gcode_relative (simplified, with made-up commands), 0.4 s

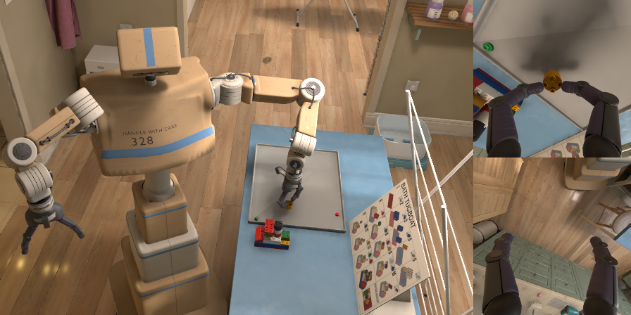R 406 -393 368, 0 0 -100, 0 100 0, 126, tips 0 -74 146, 0 74 147. L 264 450 61, 0 0 -100, -34 94 0, 26, tips 0 22 130, 0 -20 130. Base. Camera 1354 -311 1431, -68 33 -66, 40 92 5

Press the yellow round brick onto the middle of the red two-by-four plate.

T1 G91 G1 X0.4 Y-0.2 Z-0.2
T2 G91 G1 X26.4 Y-68.3 Z45.7 A0.2 B0.0 C-1.7 S11.0
T2 M100 (thumb) 0.0 -2.7 -1.0
T2 M100 (index) 0.0 2.5 -1.0
